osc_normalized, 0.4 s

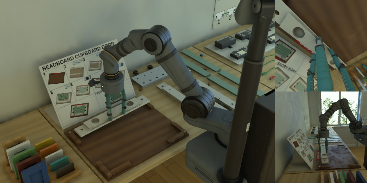R 559 211 848, 1 -2 -100, -100 -1 -1, 67. Base. Camera -552 945 1906, 64 -50 -58, -62 -79 0

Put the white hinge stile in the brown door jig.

[0.005, 0.007, -0.057, -0.001, 0.007, -0.014, 0.15, 0.000, 0.000, 0.000]
